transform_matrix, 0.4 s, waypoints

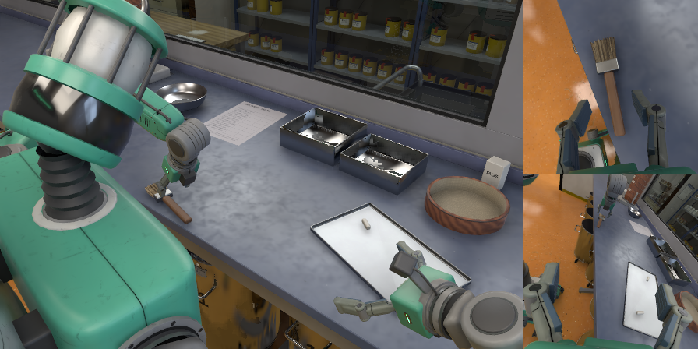R 364 -237 234, 16 91 -37, 97 -7 25, 116. L 371 368 82, 3 51 -86, 100 -6 0, 58. Base. Camera -76 -504 736, 54 64 -54, 76 -65 -1
right matrix: -0.204 0.966 0.158 0.364 0.399 -0.066 0.915 -0.237 0.894 0.249 -0.372 0.234; gripper: 0.116
left matrix: 0.051 0.998 0.031 0.371 0.855 -0.059 0.515 0.368 0.516 0.001 -0.857 0.082; gripper: 0.058
base: 0.000 0.000 0.000

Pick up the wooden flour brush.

right matrix: -0.204 0.966 0.159 0.364 0.400 -0.066 0.914 -0.237 0.894 0.250 -0.372 0.234
left matrix: 0.050 0.998 0.031 0.372 0.856 -0.059 0.514 0.395 0.515 0.000 -0.857 0.016
